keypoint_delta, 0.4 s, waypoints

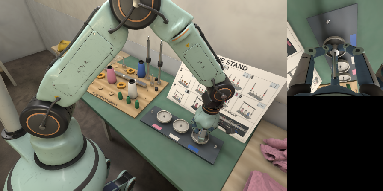R 232 567 394, 0 100 0, -99 0 -15, 17, tips 0 -17 146, 14 8 145, -15 8 146. Base. Camera 1397, -1 66 75, 100 1 0

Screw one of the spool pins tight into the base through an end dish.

R500500501504499502494499498t500496501i503501500m498502500 B500500500
